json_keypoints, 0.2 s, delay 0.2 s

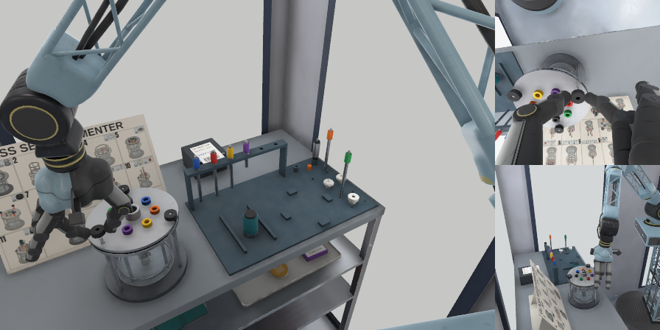R 503 503 221, 16 4 -99, -17 98 1, 23, tips 0 -23 175, 30 108 170, 0 23 178, -30 107 170. Camera 2 285 690, 81 -12 -58, -16 -99 -1
{"arm": {"points": [484.6, 498.7, 339.4, 507.0, 481.8, 220.8, 499.6, 524.1, 221.1], "thumb": [0.0, -23.4, 175.5], "index": [30.3, 107.9, 170.0], "middle": [0.0, 22.9, 178.4], "ring": [-30.3, 107.1, 170.2]}}

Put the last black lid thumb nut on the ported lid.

{"arm": {"points": [484.6, 494.5, 325.8, 504.2, 488.3, 206.7, 499.4, 516.0, 207.8], "thumb": [0.0, -19.7, 174.6], "index": [30.3, 106.7, 170.1], "middle": [0.0, 16.9, 176.9], "ring": [-30.3, 106.7, 170.9]}}
